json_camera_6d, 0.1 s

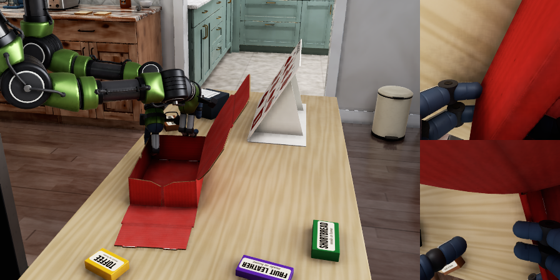R -42 -43 1319, 14 65 75, -30 75 -59, 44, tips 0 -31 129, 12 30 131, -12 30 130. L -173 48 1321, -9 92 37, 25 39 -89, 2, tips 0 7 126, 12 -16 131, -12 -9 130. Base. Camera 600, 0 -91 -41
{"right": {"position": [-0.042, -0.043, 1.319], "rotation": [0.944, 0.135, -0.301, -0.297, 0.748, -0.594], "gripper": 0.044, "thumb": [0.000, -0.031, 0.129], "index": [0.012, 0.030, 0.131], "middle": [-0.012, 0.030, 0.130]}, "left": {"position": [-0.173, 0.048, 1.321], "rotation": [0.964, -0.010, 0.267, 0.251, 0.385, -0.888], "gripper": 0.002, "thumb": [0.000, 0.007, 0.126], "index": [0.012, -0.016, 0.131], "middle": [-0.012, -0.009, 0.130]}, "base": [0.000, 0.000, 0.000]}

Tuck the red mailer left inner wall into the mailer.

{"right": {"position": [-0.042, -0.031, 1.322], "rotation": [0.944, 0.134, -0.302, -0.296, 0.747, -0.595], "gripper": 0.044, "thumb": [0.000, -0.032, 0.129], "index": [0.012, 0.030, 0.130], "middle": [-0.012, 0.030, 0.130]}, "left": {"position": [-0.173, 0.049, 1.322], "rotation": [0.963, -0.014, 0.268, 0.253, 0.378, -0.890], "gripper": 0.000, "thumb": [0.000, -0.004, 0.119], "index": [0.012, 0.005, 0.115], "middle": [-0.012, -0.005, 0.129]}, "base": [0.000, 0.000, 0.000]}
